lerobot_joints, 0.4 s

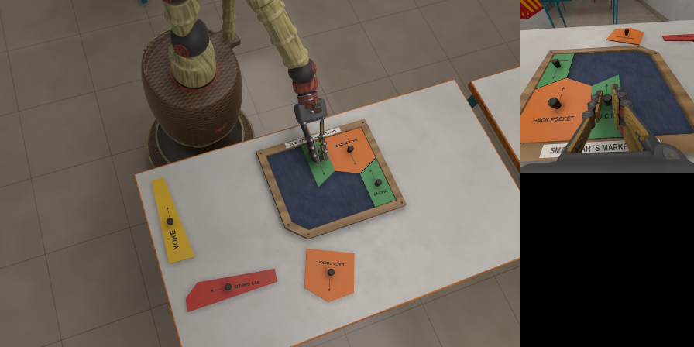R joints -33 -8 43 113 76 -39 142, 575 147 46, 78 -23 -58, -28 -96 0, 18. Torso joints 27. Base. Camera 896 -401 1346, -27 25 -93, 57 82 6
{"j1.pos": -32.6, "j2.pos": -7.6, "j3.pos": 42.8, "j4.pos": 113.1, "j5.pos": 75.8, "j6.pos": -39.1, "j7.pos": 141.7, "grip.pos": 14, "t1.pos": 26.9, "forward.pos": 0.0, "left.pos": 0.0, "turn_left.pos": 0.0}

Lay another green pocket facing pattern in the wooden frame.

{"j1.pos": -32.7, "j2.pos": -7.4, "j3.pos": 42.8, "j4.pos": 113.0, "j5.pos": 75.9, "j6.pos": -39.2, "j7.pos": 141.6, "grip.pos": 28, "t1.pos": 26.8, "forward.pos": -0.1, "left.pos": -0.1, "turn_left.pos": 0.0}
